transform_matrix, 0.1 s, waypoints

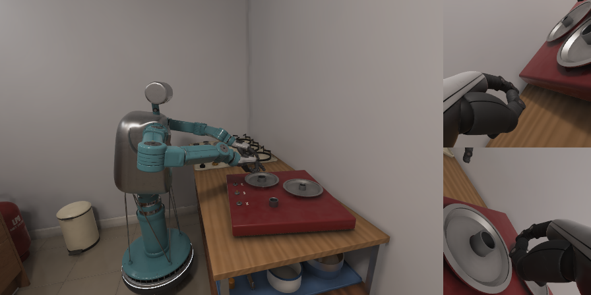R 520 -442 116, 37 -13 -92, 92 18 34, 0, tips 32 78 95, 29 110 121, 5 40 64. L 603 -179 98, 31 -14 -94, -78 53 -34, 0, tips 33 -78 95, 29 -109 121, 5 -40 64. Base. Camera 141 -1236 529, 26 92 -29, 96 -29 -5
right matrix: -0.121 0.922 0.368 0.520 0.976 0.179 -0.128 -0.442 -0.183 0.344 -0.921 0.116; gripper: 0.000; thumb: 0.032 0.078 0.095; index: 0.029 0.110 0.121; middle: 0.005 0.040 0.064
left matrix: -0.547 -0.777 0.313 0.603 -0.835 0.530 -0.144 -0.179 -0.054 -0.340 -0.939 0.098; gripper: 0.000; thumb: 0.033 -0.078 0.095; index: 0.029 -0.109 0.121; middle: 0.005 -0.040 0.064
base: 0.000 0.000 0.000

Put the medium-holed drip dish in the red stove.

right matrix: -0.133 0.920 0.369 0.520 0.974 0.190 -0.123 -0.442 -0.183 0.344 -0.921 0.115
left matrix: -0.547 -0.777 0.312 0.603 -0.835 0.531 -0.145 -0.179 -0.053 -0.340 -0.939 0.098; index: 0.030 -0.110 0.121
base: 0.003 0.018 0.155
